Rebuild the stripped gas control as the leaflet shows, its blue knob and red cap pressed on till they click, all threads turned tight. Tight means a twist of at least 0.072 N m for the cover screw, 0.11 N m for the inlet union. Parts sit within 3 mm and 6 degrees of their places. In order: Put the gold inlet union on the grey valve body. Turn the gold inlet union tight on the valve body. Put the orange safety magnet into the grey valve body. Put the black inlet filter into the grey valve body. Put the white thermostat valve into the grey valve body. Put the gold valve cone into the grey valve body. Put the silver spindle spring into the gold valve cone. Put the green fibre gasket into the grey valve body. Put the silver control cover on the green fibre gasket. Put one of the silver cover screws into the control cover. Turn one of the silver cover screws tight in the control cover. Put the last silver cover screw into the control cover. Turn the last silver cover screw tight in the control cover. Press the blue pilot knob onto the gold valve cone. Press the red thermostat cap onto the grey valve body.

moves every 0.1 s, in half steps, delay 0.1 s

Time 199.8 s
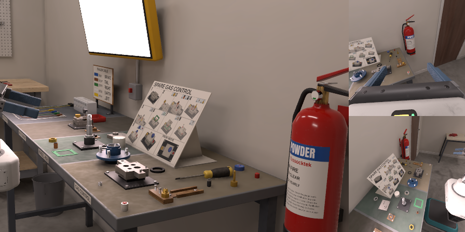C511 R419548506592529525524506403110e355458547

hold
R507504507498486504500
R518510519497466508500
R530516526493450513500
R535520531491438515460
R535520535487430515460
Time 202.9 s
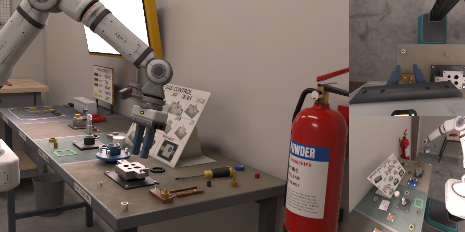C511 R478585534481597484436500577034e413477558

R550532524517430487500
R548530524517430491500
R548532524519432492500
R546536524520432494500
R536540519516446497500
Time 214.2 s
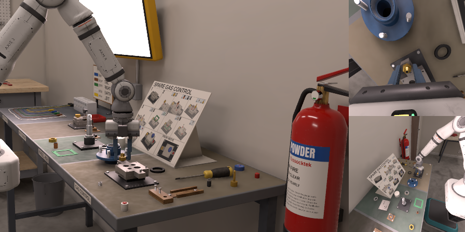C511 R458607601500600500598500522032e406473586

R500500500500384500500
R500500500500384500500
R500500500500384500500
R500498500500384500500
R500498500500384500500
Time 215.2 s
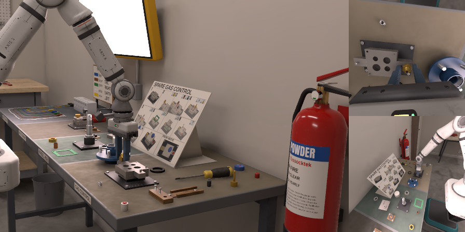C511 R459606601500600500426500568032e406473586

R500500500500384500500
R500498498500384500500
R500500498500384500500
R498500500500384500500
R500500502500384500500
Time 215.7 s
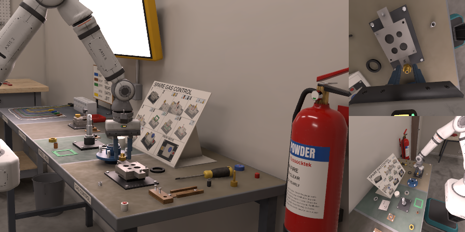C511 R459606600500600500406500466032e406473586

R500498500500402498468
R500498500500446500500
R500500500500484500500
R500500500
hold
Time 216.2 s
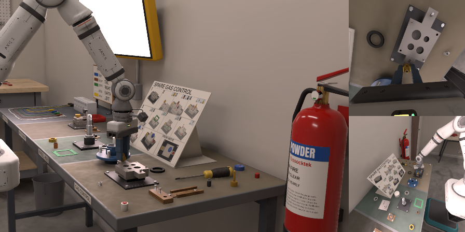C511 R458606601500600500448500414022e406473586

hold
R500500500500518500500
R500500500500562500500
R500500500500600500500
R500500500500614500500
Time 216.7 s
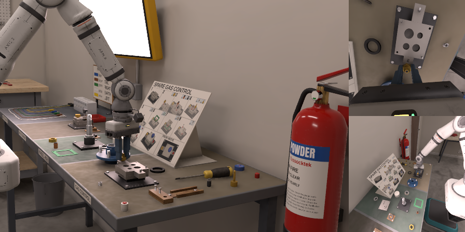C511 R458606601500600500424500434021e406473586

R500500500500616500500
R500500500500618500500
R500500500500618500500
R500500500500616500500
R500500500500616500500
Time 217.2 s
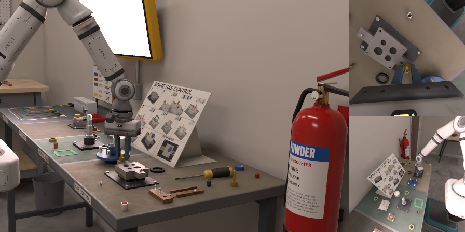C511 R458606601500600500407500537021e406473586

R500500500502618500500
R500500500502618500500
R500500500500616500500
R500500500500616500500
R500500500502618500500
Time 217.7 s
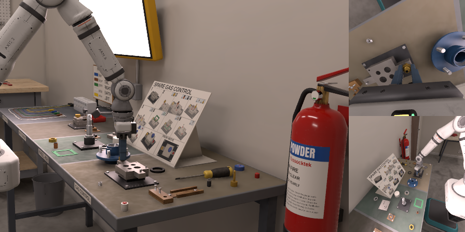C511 R458606601500600499490501600021e406473586

R500500500502618500500
R500500500500616500500
R500500500502616500500
R500500500502616500500
R500500500500618500500
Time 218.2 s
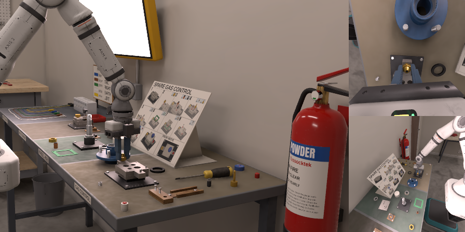C511 R458606601500600500584500554021e406473586

R500500500500618500500
R500500500502616500500
R500500500502616500500
R500500500500616500500
R500500500500618500500
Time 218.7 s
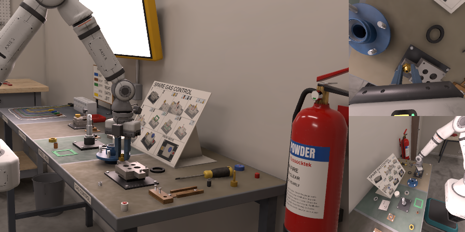C511 R458606601500600500587500450021e406473586

R500500500502600500500
R500500500500554500500
hold
hold
R500500500500500500511
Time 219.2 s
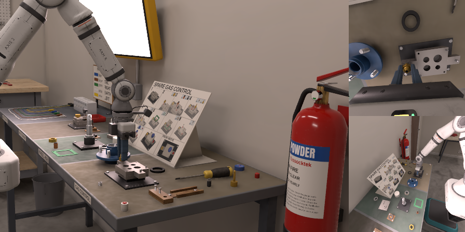C511 R458606601500600500546500411021e406473586

hold
hold
hold
R500500500500496500500
R500500500500460500500
R500500500500416500500
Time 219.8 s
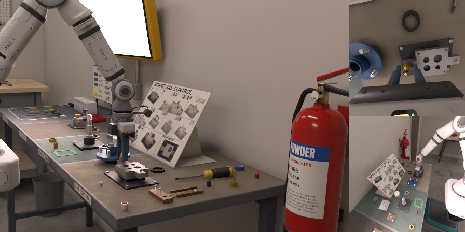C511 R458606601500600500547500412032e406473586

R500500500500390500500
R500500500500384500500
R500500500500384500500
R500500500500384500500
R500500498500384500500
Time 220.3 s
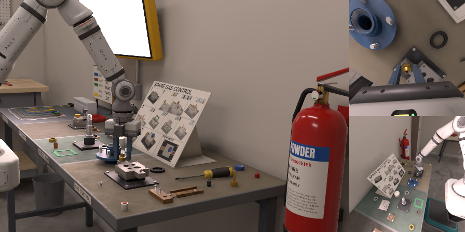C511 R459606601500600500599500487032e406473586

R498500498500384500500
R498498500500384500500
R500498500500384500500
R500500500500384500500
R500500500500384500500
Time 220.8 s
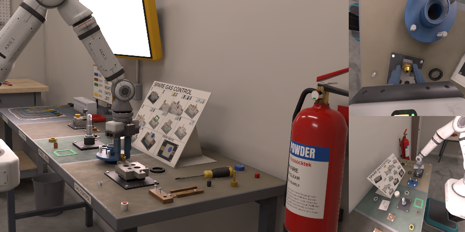C511 R458606601500600500557500582032e406473586

R500500500500384500500
R500500500500384500500
R500500500500384500500
R500500500500384498500
R500498500500384498500
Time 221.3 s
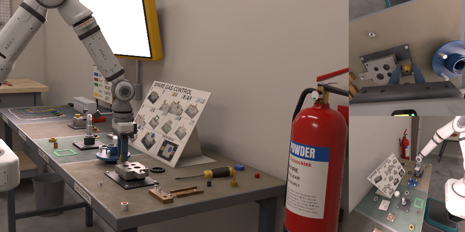C511 R458606601500600500454500589032e406473586

R500498500500384500500
R500500500500384500500
R500500500500384500500
R500500500500384498500
R500500500500384498500
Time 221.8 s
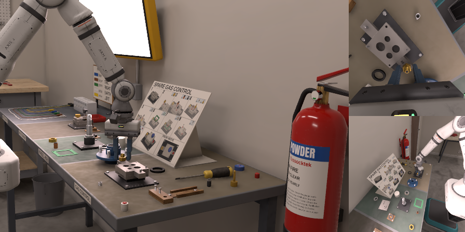C511 R458606601500600500400500500032e406473586

R500500500498384500500
R500500500498386500468
R500500500500422500500
hold
R500498498500494500500
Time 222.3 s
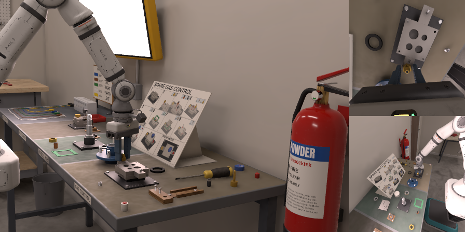C511 R459607601500600500444500417027e406473586

R500498500
hold
R500498500500504500500
R500498500500540500500
R500500500500586500500
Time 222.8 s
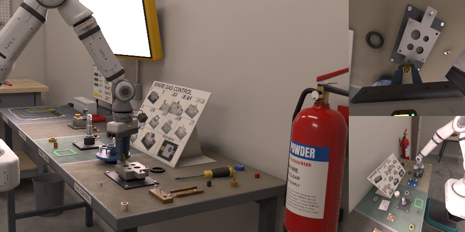C511 R458606601500600500446500416021e406473586

R500500500500610500500
R500500500500616500500
R500500500500616500500
R500500500500616500500
R500500500500616500500
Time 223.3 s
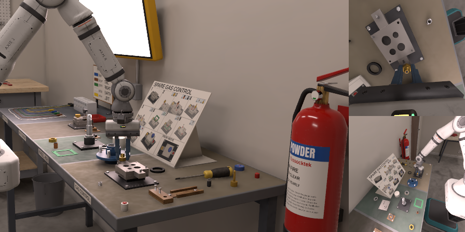C511 R458607601500600500400500496021e406473586

R500500500500616500500
R500500500500616500500
R500500500500616500500
R500500500500616500500
R500500500500616500500
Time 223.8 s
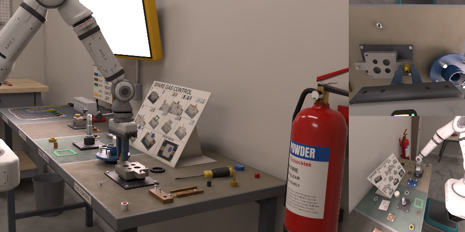C511 R458607601500600500450500587021e406473586

R500500500500616500500
R500500500502616500500
R500500500502616500500
R500500500500616500500
R500500500500618500500
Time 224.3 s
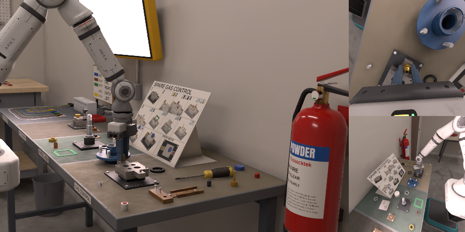C511 R458607601500600500554500584021e406473586

R500500500502616500500
R500500500502616500500
R500500500500616500500
R500500500500616500500
R500500500502616500500
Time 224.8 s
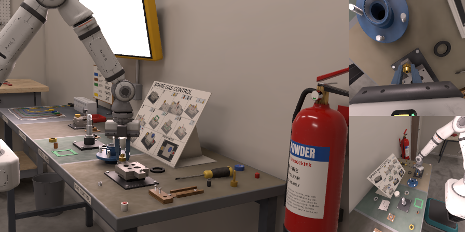C511 R458607601500600499600500491021e406473586

R500500500502616500500
R500500500500614500500
R500500500500578500500
R500500500500532500500
hold
